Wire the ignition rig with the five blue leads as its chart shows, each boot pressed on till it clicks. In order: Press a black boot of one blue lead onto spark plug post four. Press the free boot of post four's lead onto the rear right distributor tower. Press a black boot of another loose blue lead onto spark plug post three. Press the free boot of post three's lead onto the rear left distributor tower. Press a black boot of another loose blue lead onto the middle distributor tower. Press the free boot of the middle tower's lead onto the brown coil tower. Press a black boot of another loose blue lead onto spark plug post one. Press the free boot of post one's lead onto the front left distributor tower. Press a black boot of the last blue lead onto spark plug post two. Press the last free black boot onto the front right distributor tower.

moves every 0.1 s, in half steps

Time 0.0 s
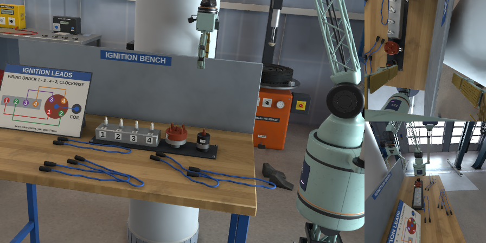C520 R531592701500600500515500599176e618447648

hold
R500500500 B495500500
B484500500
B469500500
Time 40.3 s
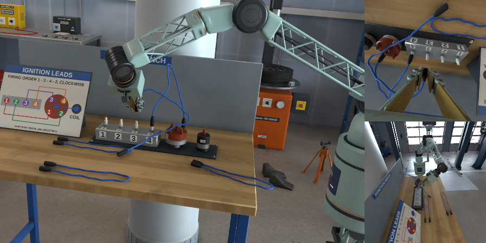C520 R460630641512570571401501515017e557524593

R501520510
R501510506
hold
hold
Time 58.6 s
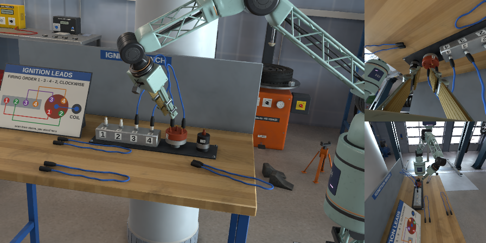C520 R496625619541581541430498572034e566508595

R530496481473516531500
R527498484473518531500
R525498486473520531500
R527496486475520530500
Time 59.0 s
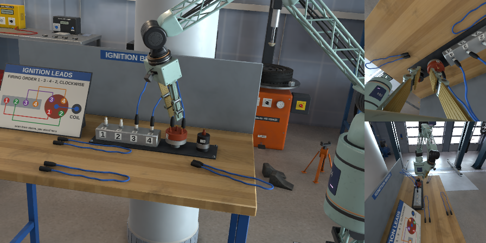C520 R501625616528593526439496579034e580489601

R525498486476522528500
R527500486476524528500
R525498486478524528500
R527498487480526528500
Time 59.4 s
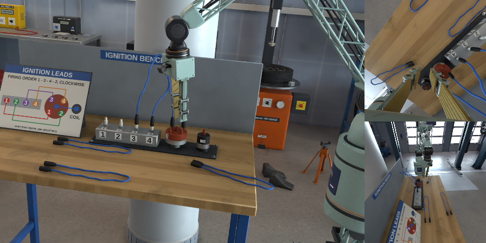C520 R507625612508599508455497589034e595474607

R527500486482526526500
R527500487482526526500
R527498488484528526500
R527500486484528524500
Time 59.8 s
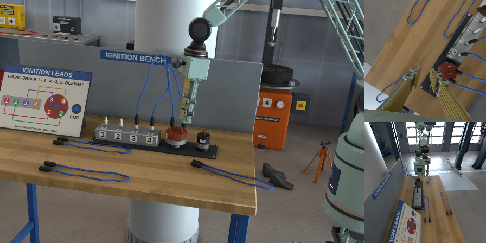C520 R513625609490599497474500597034e608464611

R527502484486528523500
R527504486488530523500
R531504485490530523500
R531506485490528523500
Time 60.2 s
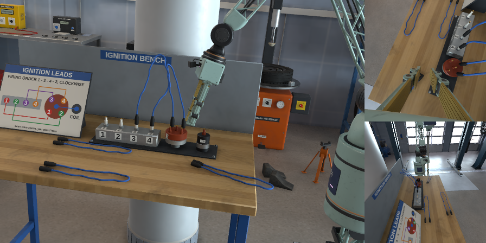C520 R518626606473596494493505600034e619457611

R531506483492528523500
R531508483494530523500
R530512481496530522500
R533518483500530522500
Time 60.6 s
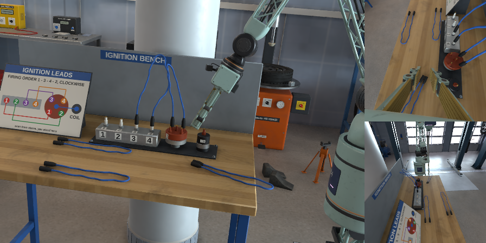C520 R525628603456590498514510599034e626453607

R531524483502530524500
R531530487504530524500
R527536489508528523500
R521542490514526523500
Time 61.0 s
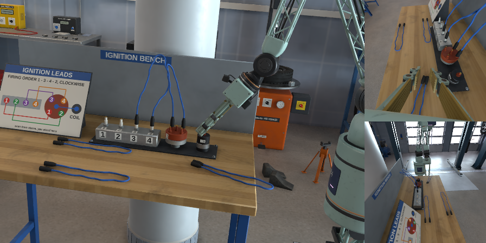C520 R531633600441580511533512594034e622456597

R517548490518524522500
R513554493522522522500
R510560495524516518500
R508564495521512512500
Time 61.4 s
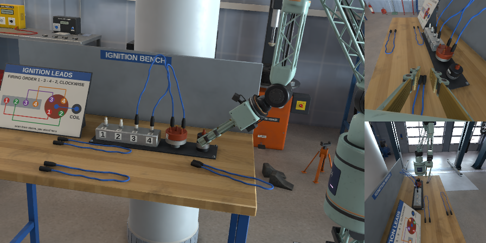C520 R534646598432567531546504589034e605470578

R504558498514508505500
R502548496
R500534500504502500500
R500522498502500498500
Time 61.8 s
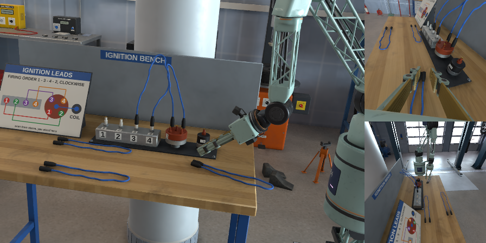C520 R535655598432564537548501588034e594482568

R500510498
hold
R500500500500500500500
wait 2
R506506497500500500480
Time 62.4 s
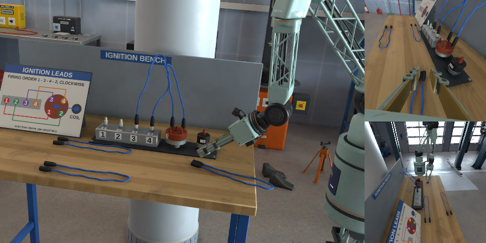C520 R535655598433564537548500588034e593483567

R512516495500498500500
R517528492500496500500
R519538492500496500500
R514536495
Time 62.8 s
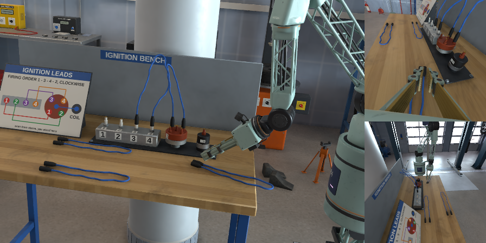C520 R538661596432564535546500589014e589489564

R508528497
R502520500
R500518500
R500514500
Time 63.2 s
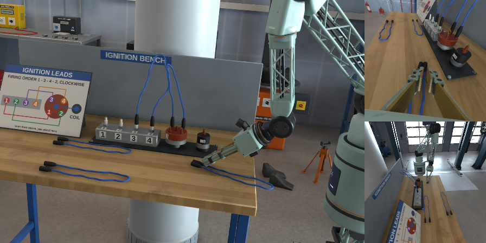C520 R539666596432564535546500589014e585494562

R500510500500500500508
R498506498
R496504498500500500515
R496500498
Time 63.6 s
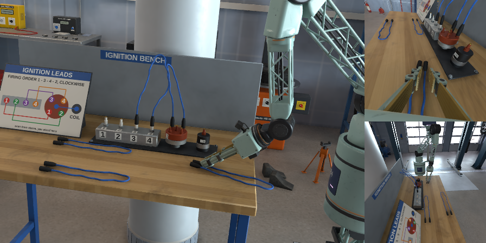C520 R538667596432564535546500589029e584496561

R494500499
R490500501
R486500505
R481500512
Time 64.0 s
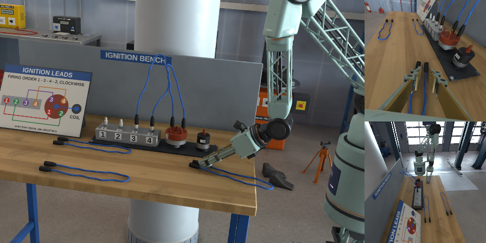C520 R536667596432564536546500589029e583496562

R477500514500500500497
R477500514
R479498512
R481498512
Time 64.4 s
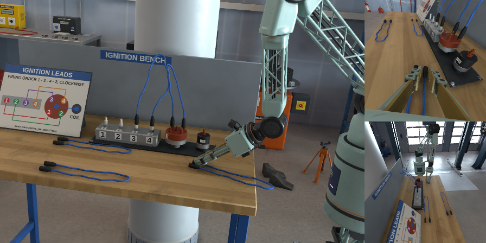C520 R532667599432564536546500589026e582495566

R487500507
R492500503
R498500500
hold
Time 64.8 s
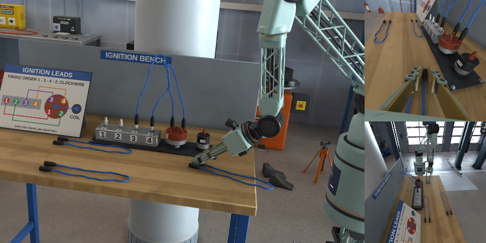C520 R530667600432564536546500589026e582495568

R500500500500498500474
R500500500
hold
hold
